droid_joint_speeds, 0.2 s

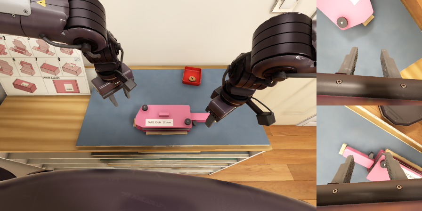R joints 127 45 -116 132 -73 19 133, 357 -158 168, 1 1 -100, -65 76 0, 55. L joints 134 40 -129 124 -64 23 -144, 401 168 168, 1 -1 -100, -74 68 -1, 41. Torso joints 749. Base. Camera 122 7 586, 53 6 -84, 10 -99 0

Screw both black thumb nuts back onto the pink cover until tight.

[0.33, 0.18, -0.29, 0.14, 0.08, 0.07, -0.35, 0.27, 0.09, 0.20, -0.03, 0.08, -0.14, 0.00, 0.09, 0.33, -0.005, 0.000, 0.000, 0.00]
